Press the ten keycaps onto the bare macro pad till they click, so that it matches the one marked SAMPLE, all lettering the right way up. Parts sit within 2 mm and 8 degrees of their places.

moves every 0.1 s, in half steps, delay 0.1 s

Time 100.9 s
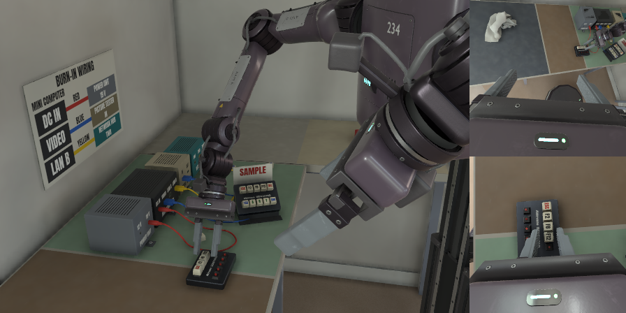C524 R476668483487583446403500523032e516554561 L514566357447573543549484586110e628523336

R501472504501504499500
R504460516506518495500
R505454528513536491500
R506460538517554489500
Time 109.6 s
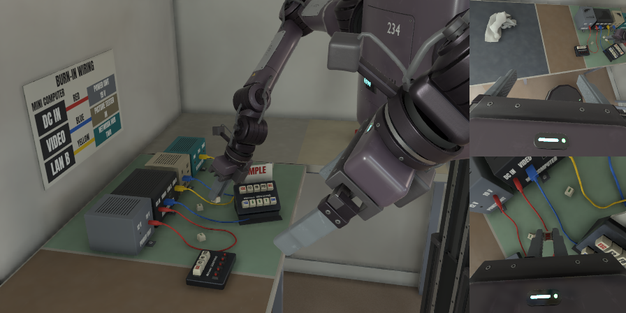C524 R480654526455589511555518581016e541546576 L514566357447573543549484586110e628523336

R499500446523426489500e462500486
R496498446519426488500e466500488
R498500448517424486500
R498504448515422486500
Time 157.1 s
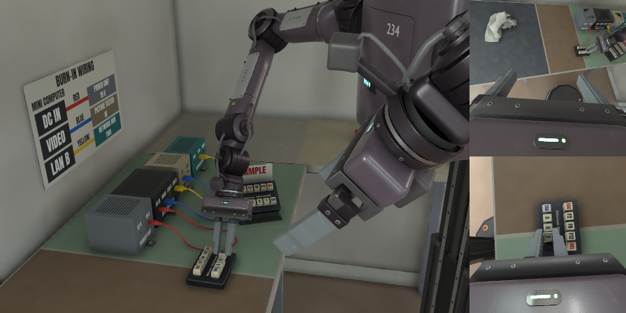C524 R486666480487584447403501525017e520554564 L514566357447573543549484586110e628523336

R503510503
R503512500
R503516500
R503518500
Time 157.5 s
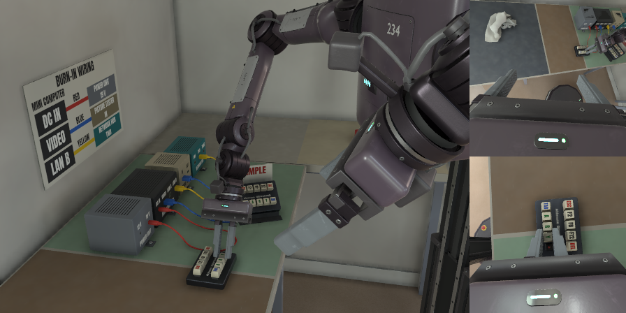C524 R486668480486584447403500525017e519555563 L514566357447573543549485586110e628523336

R503522500
R503524500
R503526500
hold
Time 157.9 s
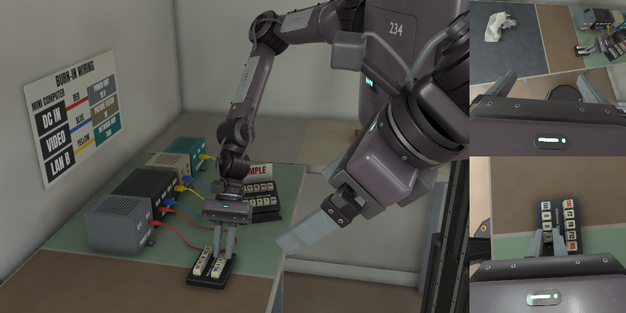C524 R486668480486583447403500525017e519555563 L515566357447573543549485586110e628523336

hold
R503514500
R503504500
R503496500
R503490500
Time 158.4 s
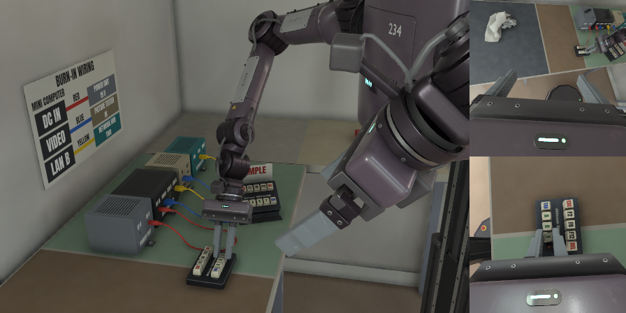C524 R486668480487584447403500525017e519555563 L514566357447573543549484586110e628523336

hold
hold
hold
hold
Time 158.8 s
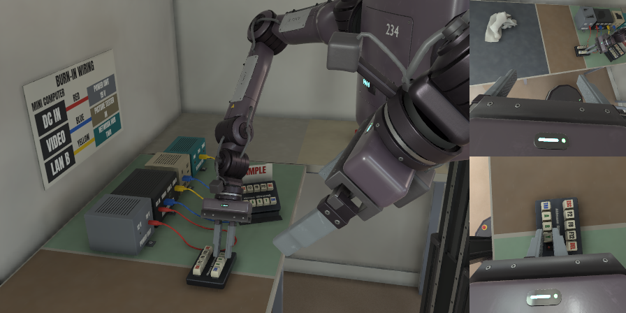C524 R486668480487584448403501525017e520555564 L514566357447573543549484586110e628523336

hold
R500500500
R501504499500500500515
R501504499
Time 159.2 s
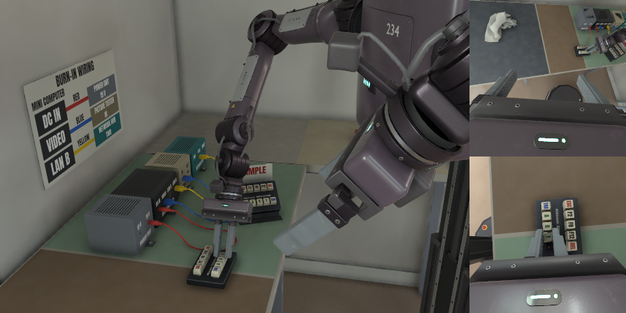C524 R486668480487584448403501525017e520555564 L514566357447573543549484586110e628523336

R500500500
hold
hold
hold
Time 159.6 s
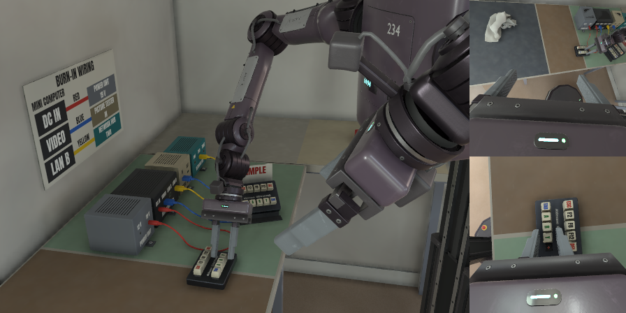C524 R486668480487584448403501525032e519555563 L514566357447573543549484586110e628523336

R503498503
R503486503
R503470506501502501500
R496454523508514500500
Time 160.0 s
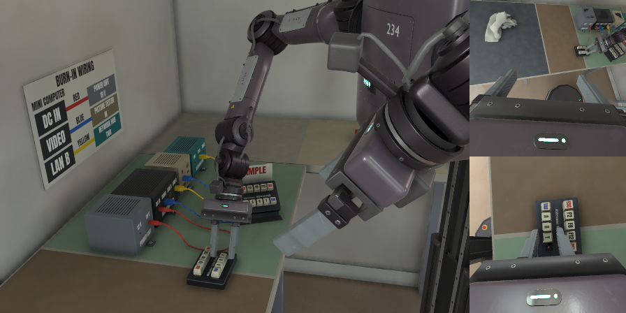C524 R486668480487584448403501525032e520555564 L514566357447573543549484586110e628523336

R489448546518528499500e529466525
R482454569525540501500e533466527
R482464586528550504500e536474524
R481474594527558508500
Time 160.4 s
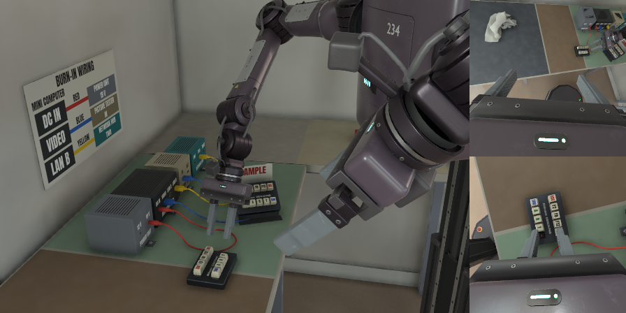C524 R483657489478590462410496543032e526548569 L514566357447573543549484586110e628523336

R481480597524560511500
R484484600519560512500
R487486603515560516500
R489488606508560517500
